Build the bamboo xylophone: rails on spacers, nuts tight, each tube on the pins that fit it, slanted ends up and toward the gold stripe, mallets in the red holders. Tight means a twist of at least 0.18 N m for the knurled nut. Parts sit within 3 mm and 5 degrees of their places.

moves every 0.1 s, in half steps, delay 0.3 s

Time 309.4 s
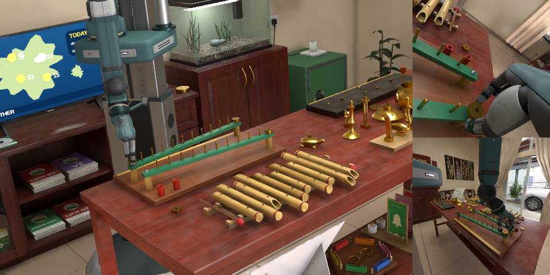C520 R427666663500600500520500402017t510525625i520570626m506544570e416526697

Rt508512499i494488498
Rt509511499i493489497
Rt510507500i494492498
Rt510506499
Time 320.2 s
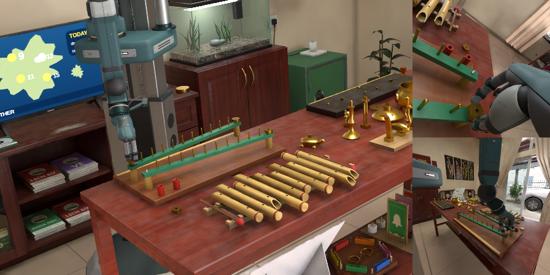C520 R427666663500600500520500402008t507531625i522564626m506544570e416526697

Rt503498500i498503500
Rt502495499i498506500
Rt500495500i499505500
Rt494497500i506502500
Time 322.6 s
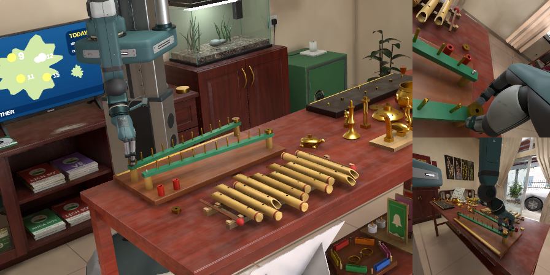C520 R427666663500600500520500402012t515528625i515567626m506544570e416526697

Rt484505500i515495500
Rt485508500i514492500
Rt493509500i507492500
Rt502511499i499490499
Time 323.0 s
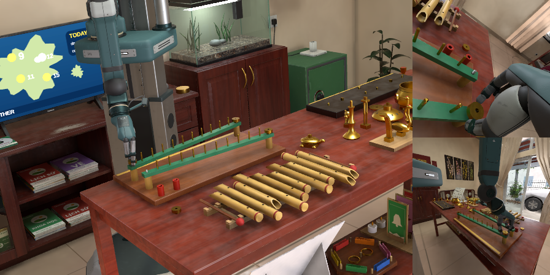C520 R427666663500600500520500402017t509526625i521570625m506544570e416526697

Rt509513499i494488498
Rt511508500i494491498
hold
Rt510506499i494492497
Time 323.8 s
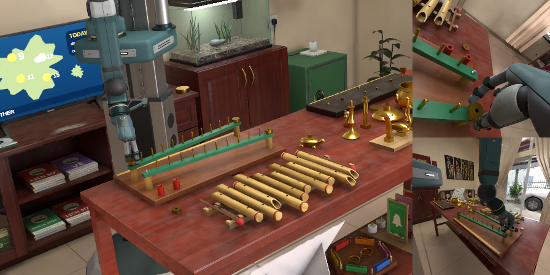C520 R427666663500600500520500402004t502534625i527561626m506544570e416526697

Rt512511497i494490497
Ri496489497
Rt505500500i496500500
Rt503498500i498503500
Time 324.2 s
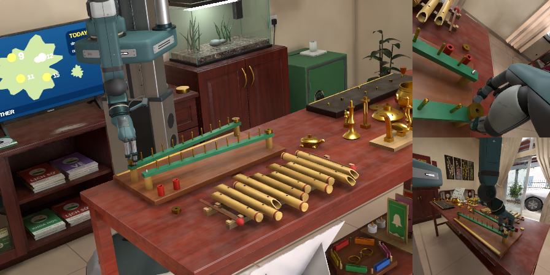C520 R427666663500600500520500402010t510530625i520566626m506544570e416526697

Rt502496500i499505500
Rt499496499i501503499
Rt492498499i507501499
Rt485503500i513497500
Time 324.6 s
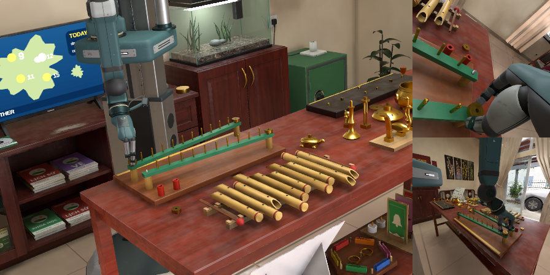C520 R427666663500600500520500402014t516528625i515569626m506544570e416526697

Rt483508500i515493500
Rt489509500i510492500
Rt499510499i502491499
Rt507512499i495489498
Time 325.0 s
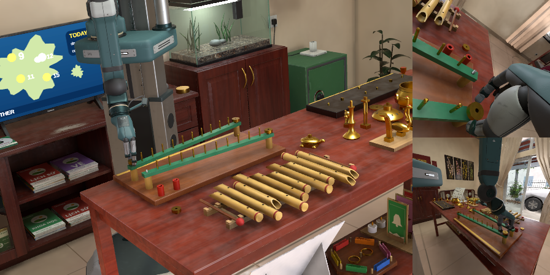C520 R427666663500600500520500402017t508525625i522570625m506544570e416526697

Rt510512499i494488497
Rt510507500i495492498
Rt510506499i495492497
Rt511507499i494493497
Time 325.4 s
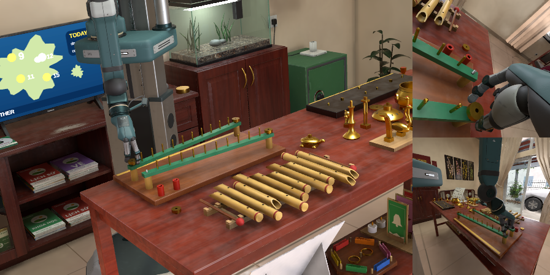C520 R427666663500600500520500402002t500536625i529560625m506544570e416526697

Rt511507498i493493497
Rt512507498i493492497
Rt513509497i493492497
Rt513510497i494490497
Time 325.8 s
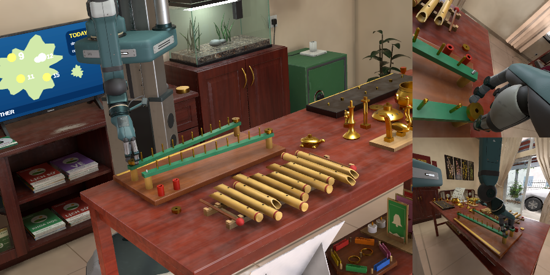C520 R427666663500600500520500402005t503533625i526563626m506544570e416526697

Rt512512497i495489497
hold
Rt503499500i498501500
Rt502496499i499504500
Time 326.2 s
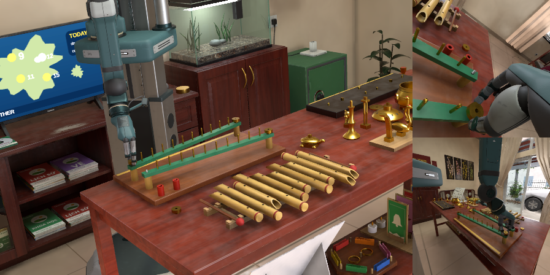C520 R427666663500600500520500402011t513530625i517566626m506544570e416526697

R500500500t501495499i500505499
Rt495497499i504503499
Rt487501500i511499500
Rt483506500i515494500
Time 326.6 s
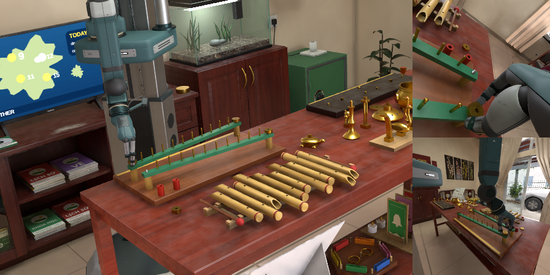C520 R427666663500600500520500402016t516527625i514570626m506544570e416526697

Rt486508500i513492500
Rt495509500i505491500
Rt504511500i498490499
Rt510513499i494488497
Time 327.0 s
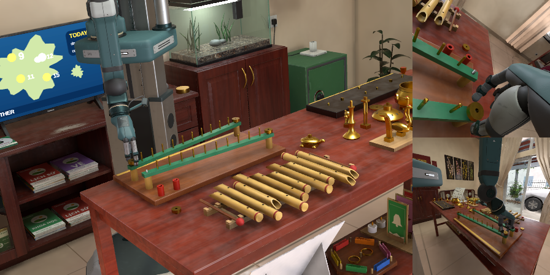C520 R427666663500600500520500402011t499529625i530566625m506544570e416526697

Rt511508500i495492498
Ri495493498
Rt510505499i494493497
Rt511506498i494493497
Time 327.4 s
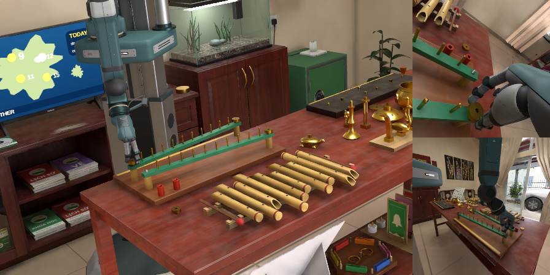C520 R427666663500600500520500402000t501537625i529559625m506544570e416526697

Rt512507497i494493496
Rt512508497i494492497
Rt512509497i494492497
Rt511510497i494491497
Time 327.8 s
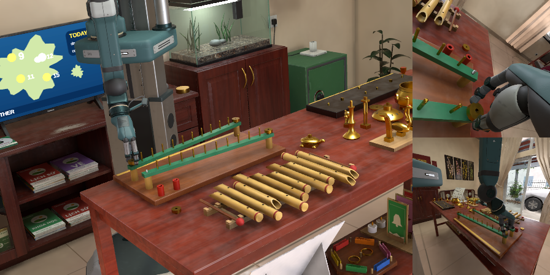C520 R427666663500600500520500402006t505533625i524563626m506544570e416526697

Rt510512496i496490497
Rt505499500i497502500
Rt503497500i498504500
Rt502495500i499505500
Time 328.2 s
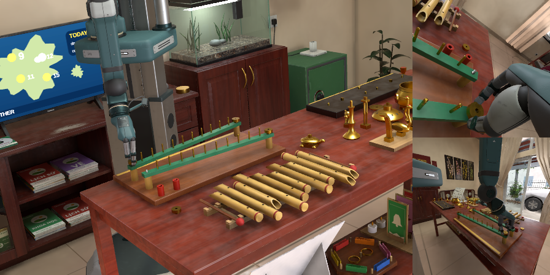C520 R427667663500600500520500402010t514530625i516565625m506544570e416526697

Rt498496500i502504500
Rt490499500i509501500
Rt484504500i514496500
Rt484508500i515492500
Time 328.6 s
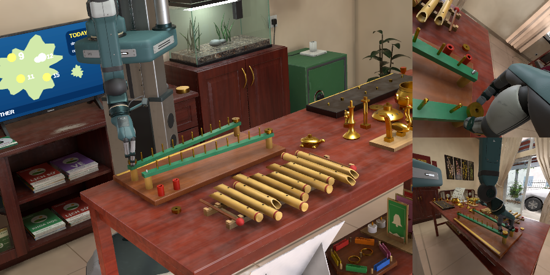C520 R427666663500600500520500402017t516525625i515570626m506544570e416526697

Rt491509500i508492500
Rt500511499i500491499
Rt508513499i494488498
Rt510512499i494488497
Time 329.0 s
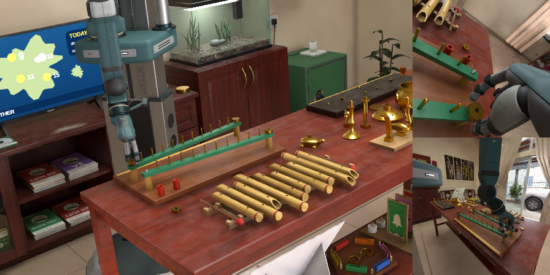C520 R427666663500600500520500402009t498531625i532564626m506544570e416526697

Rt510506500i495492498
Rt510506499i495493497
Rt511506499i494493497
Rt512506498i494493497
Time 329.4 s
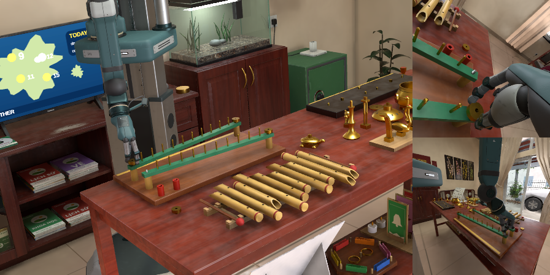C520 R427666663500600500520500402000t501537625i529559626m506544570e416526697

Rt512507497i493493496
Rt513508497i493492497
Rt512510497i493491497
Rt511511497
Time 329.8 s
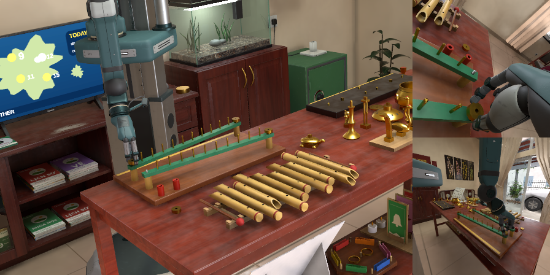C520 R427666663500600500520500402007t505532625i524563626m506544570e416526697

Rt509512496
Rt504498500i498502500
Rt503495500i499505500
Rt500496500i500505500
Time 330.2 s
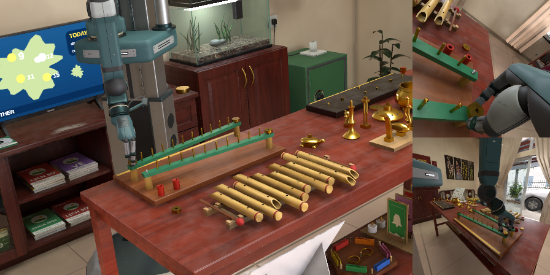C520 R427666663500600500520500402011t513529625i516566626m506544570e416526697

Rt494498500i506503500
Rt486502500i512498500
Rt483507500i515493500
Rt487509499i511492499
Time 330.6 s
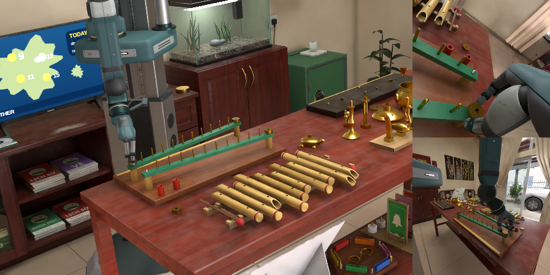C520 R427666663500600500520500402017t515525625i516571626m506544570e416526697

Rt497510499i504491499
Rt506511499i497490498
Rt510512499i494488497
Rt510507500i494492498
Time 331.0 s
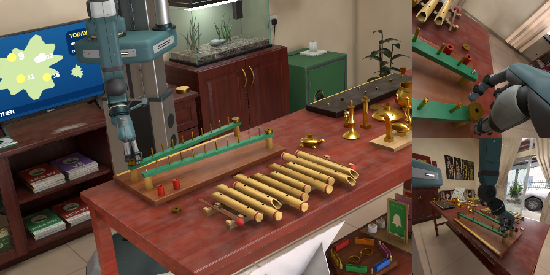C520 R427666663500600500520500402005t498533624i531563625m506544570e416526697

Rt510506500
Rt510506499i494493497
Rt511507498i494493497
Rt512507498i493493497
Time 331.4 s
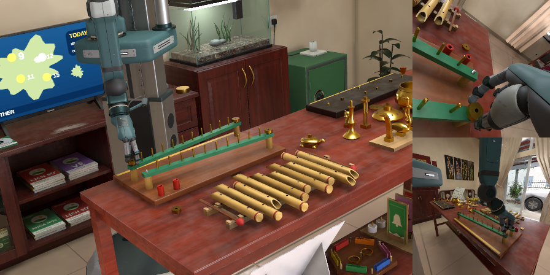C520 R427666663500600500520500402002t502536625i529560625m506544570e416526697

Rt513508497i493492497
Rt513510497i493491497
Rt512511497i495490497
Ri497489497
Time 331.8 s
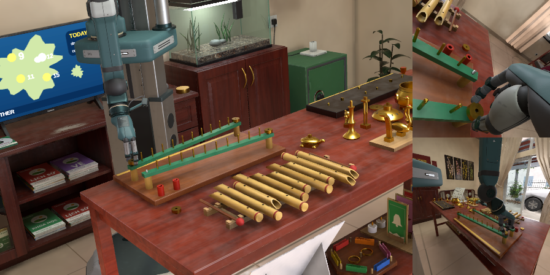C520 R427666663500600500520500402009t507531625i522565626m506544570e416526697

R500500502t505500500i498501500
Rt503496499i499504500
Rt501495499i499504499
Rt496497500i503503500
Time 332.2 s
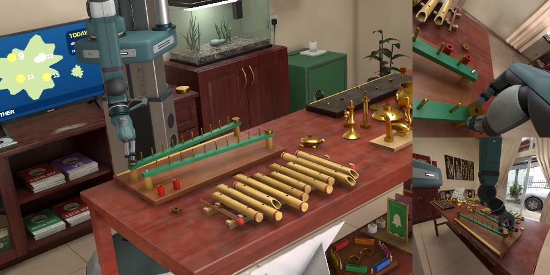C520 R427666663500600500520500402012t515529625i515567626m506544570e416526697

Rt489500500i510500500
Rt484505500i515495500
Rt485508500i514492500
Rt493509500i507492500
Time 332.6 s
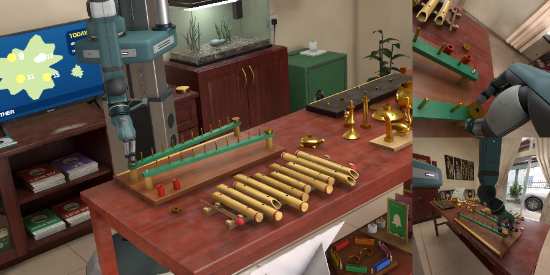C520 R427666663500600500520500402018t514525625i517571626m506544570e416526697

Rt502511500i499490499
Rt509513499i494488497
Rt511508499i494491497
hold
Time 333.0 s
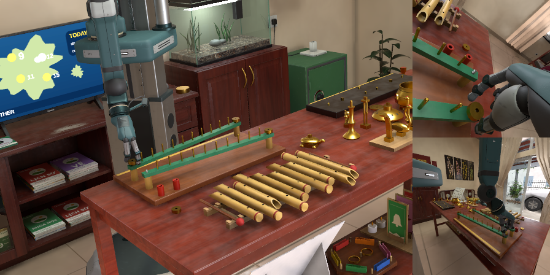C520 R427666663500600500520500402006t498533625i532563626m506544570e416526697

Rt510506499i495493497
Rt510506498i494493497
Rt511507498i493493497
Rt512508497i493493497
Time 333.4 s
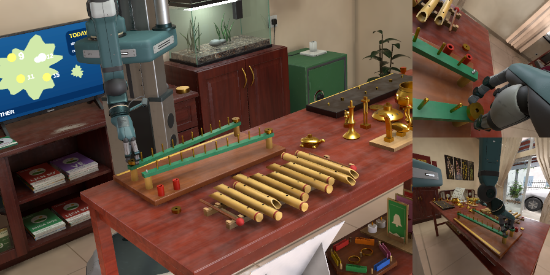C520 R427667663500600500520500402003t503535625i528560625m506544570e416526697

R498500500t512509497i493492497
Rt511510497i494491497
Rt509511497
Rt504499500i497501500
